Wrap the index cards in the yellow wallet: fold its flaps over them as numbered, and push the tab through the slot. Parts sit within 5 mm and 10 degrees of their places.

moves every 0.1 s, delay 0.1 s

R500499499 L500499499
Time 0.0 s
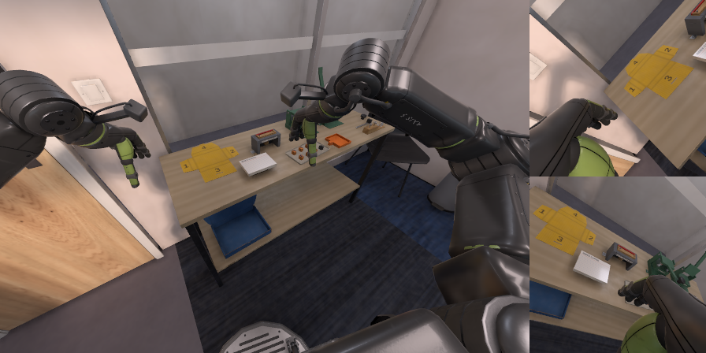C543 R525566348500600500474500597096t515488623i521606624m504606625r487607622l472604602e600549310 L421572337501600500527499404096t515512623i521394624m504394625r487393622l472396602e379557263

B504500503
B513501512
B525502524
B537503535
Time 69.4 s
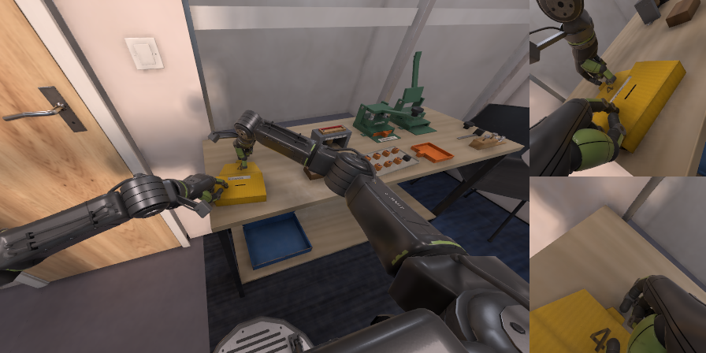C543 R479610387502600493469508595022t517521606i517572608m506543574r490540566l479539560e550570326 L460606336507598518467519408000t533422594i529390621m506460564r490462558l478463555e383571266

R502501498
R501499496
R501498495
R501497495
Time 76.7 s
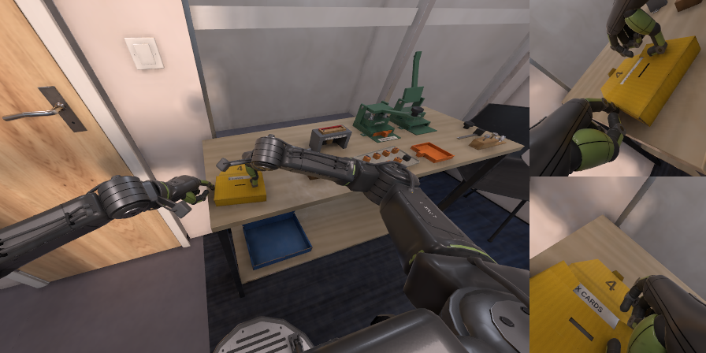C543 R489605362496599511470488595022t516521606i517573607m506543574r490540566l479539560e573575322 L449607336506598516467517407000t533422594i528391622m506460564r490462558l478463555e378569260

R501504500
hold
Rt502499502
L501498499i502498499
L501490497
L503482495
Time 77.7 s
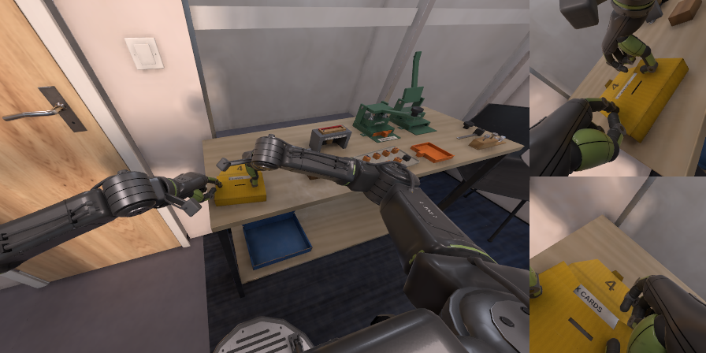C543 R489604362496599511470488595022t517521607i517573607m506543574r490540566l479539560e573575322 L458603333506598516467517407000t533422594i530390621m506460564r490462558l478463555e381569265

L507510498
R500503501 L503506499
R500495507498500499500 Li501501501
R500488516495500498500t501500501 Li501502501
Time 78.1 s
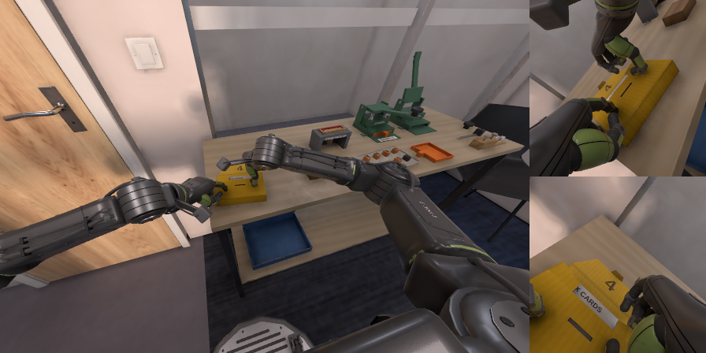C543 R489604363497599510470490595023t518520608i517573607m506543574r490540566l479539560e572574323 L460605333506598517467518407000t533422594i528389621m506460564r490462558l478463555e382571266

R497489532493500498500t500501499
R494497544492499497500t499501498 L500503499
R493509546494499498500e475493506 Li502501501
R494517540497500499500
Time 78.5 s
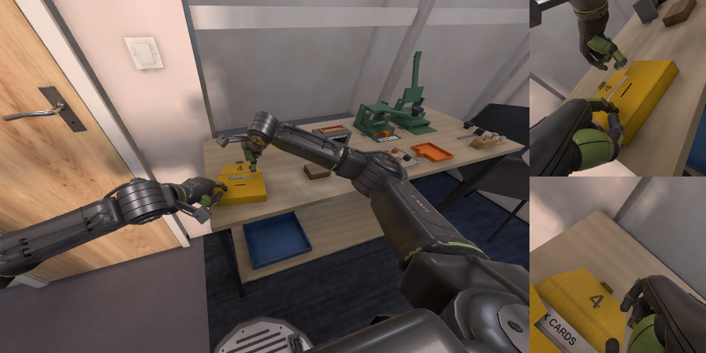C543 R487603379500600498469502595022t517521606i517573607m506543574r490540566l479539560e563570325 L461605332506598518467519407000t533422594i528390621m506460564r490462558l478463555e382571265

R497521526
R499520512500500500500 Li501502501
R501512504
hold
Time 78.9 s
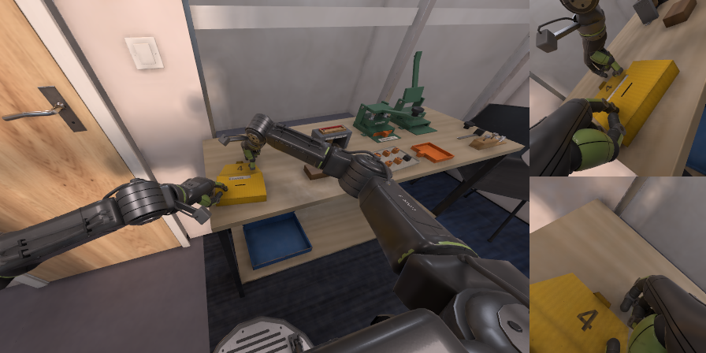C543 R486611387501600497469504595022t517521606i517573607m506543574r490540566l479539560e559572325 L460605332506598518468519407000t533422594i529389621m506460564r490462558l478463555e382571265

hold
R500499499
hold
R500502499500499500500
R500505498500498500500 Li502501500
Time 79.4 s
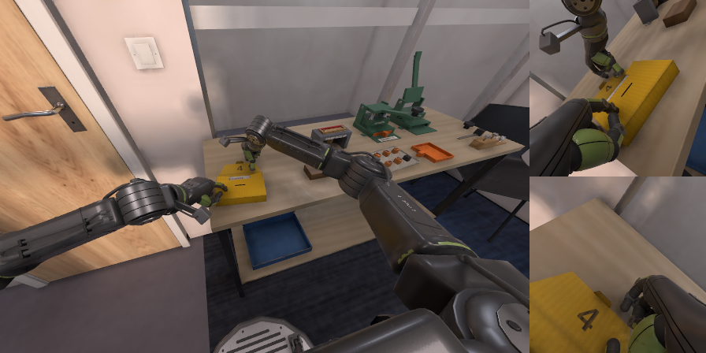C543 R486611387501600497469503595022t517521606i517573607m506543574r490540566l479539560e559572325 L460605332506598518468519407000t533422594i529389621m506460564r490462558l478463555e382571265

R501504494499498500500
R502501491498499499500 Li502502500
R502499493497500499500i500499501
R501496496496500499500 Li501503501
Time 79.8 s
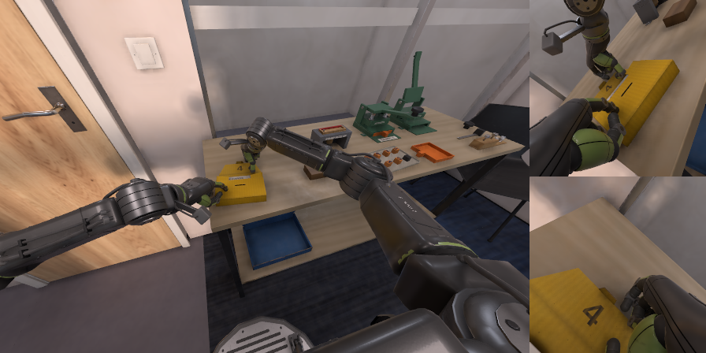C543 R486612385502600496467505594022t517521606i516574607m506543574r490540566l479539560e560573325 L460606332506598518468519407000t533422594i529389621m506460564r490462558l478463555e382571265

R501491497496500499500
R501485496497500499500
R501480494498500499500i501496499
R501478491
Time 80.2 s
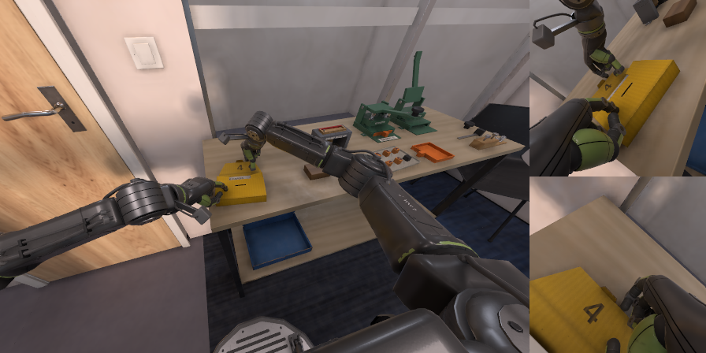C543 R487608383503600491468510594023t517521606i516575609m506543574r490540566l479539560e558569326 L461605332506598518468519407000t533422594i529390621m506460564r490462558l478463555e382571265

R501475486498499499500i501495498
R502474481497499499500i501494498 Li501503502
R503475477496500499500e506487501
R504479474495500498500i501495499 Li500503501
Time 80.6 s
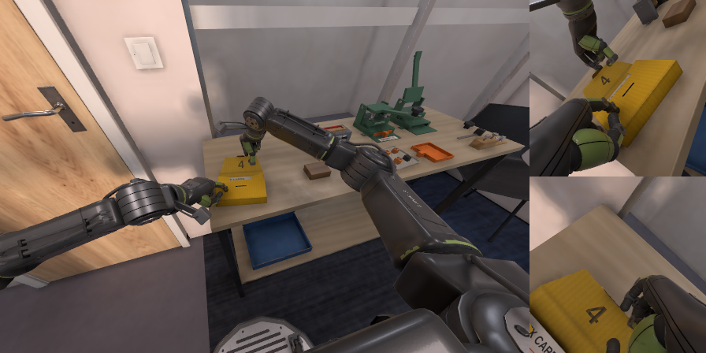C543 R487596376504599487468514594022t517521606i517573607m506543574r490540566l479539560e560564327 L461605332507598518467519407000t533422594i530390622m506460564r490462558l478463555e382571265

R504484471494500497500 L500501500i499502501
R505490470493500497500 L500500500
R505495469495500498500i500499501 L500500500
R505499469497500499500 Li499501500
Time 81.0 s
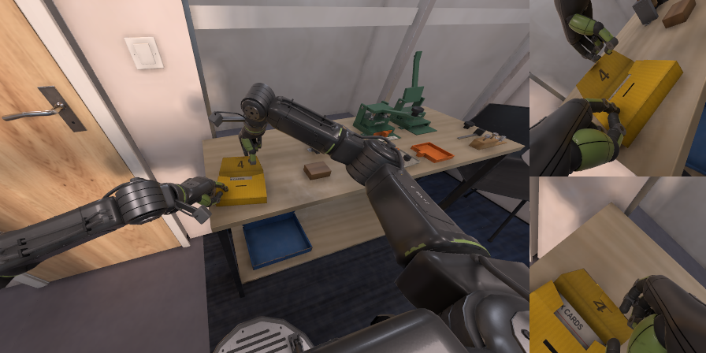C543 R489591365507598480468522592020t517521606i517569607m506543574r490540566l479539560e562562326 L461605332506598517467518407000t533422594i530391622m506460564r490462558l478463555e382570265

R505504471i500501501 Li499502500
R504509475500499500500 Li499500500
R503513481502499501500i500502500 Li499501500
R502515487503500501500i499501500
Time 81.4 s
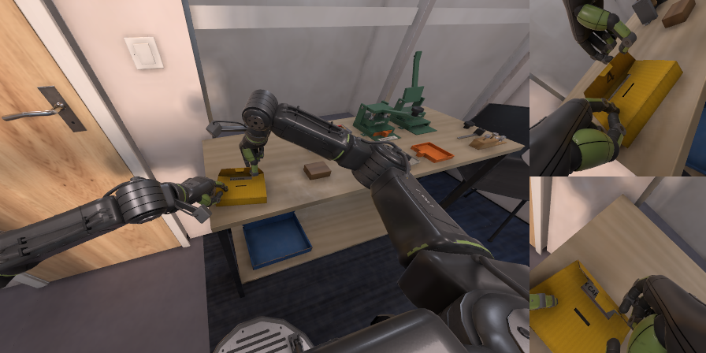C543 R490594353507598479468522592021t517521606i517571608m506543574r490540566l479539560e566566325 L461605332506598517467518407000t533422594i529391622m506460564r490462558l478463555e382570265

R502515492503500501500i499502500e508507497 Li499501500
R501512494503500501500i499502501e506504498
R501507496
hold
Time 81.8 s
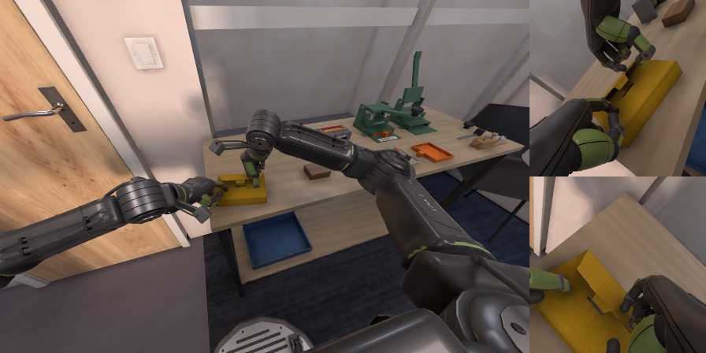C543 R491600350506599484468517593022t517521606i517572607m506543574r490540566l479539560e569569324 L461605332506598517467518407000t533422594i529390621m506460564r490462558l478463555e382570266

R500499500
hold
hold
L499500498
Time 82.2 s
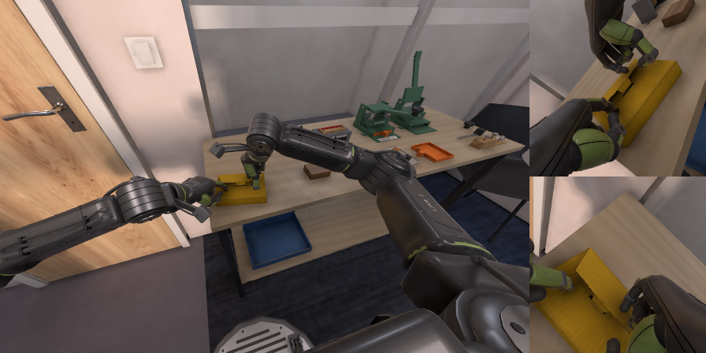C543 R491600350506599484468517593022t517521606i517573608m506543574r490540566l479539560e569568324 L461605332506598517467518407000t533422594i529390621m506460564r490462558l478463555e382570266

L499500496
L500500496i500501501
L500500498
hold
